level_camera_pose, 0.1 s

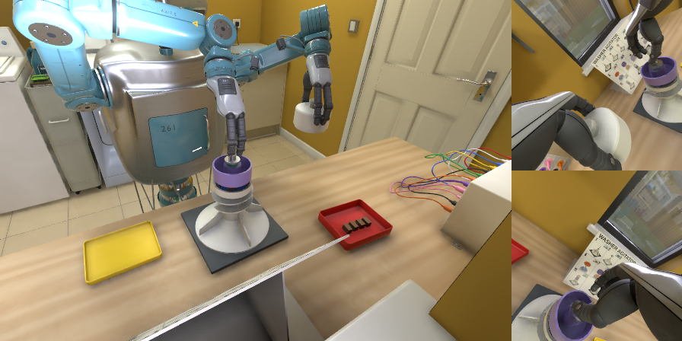R -38 267 501, 0 100 -1, 24 0 -97, 36, tips 38 24 121, 24 76 125, 5 75 125. L 156 238 637, 0 100 0, -19 0 98, 86, tips 15 4 124, 21 -97 126, 4 -96 126. Base. Camera 1328, 2 56 83, 100 -4 0
R490567375500600499524500403036t500500500i500500500m500500500 L539559409500600500481500598086t500500500i500500500m500500500 B500500500

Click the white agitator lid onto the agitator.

R483565372500600500533500405043t478494503m502502501 L539559409500600500481500598071t500488501i500507501m500506500
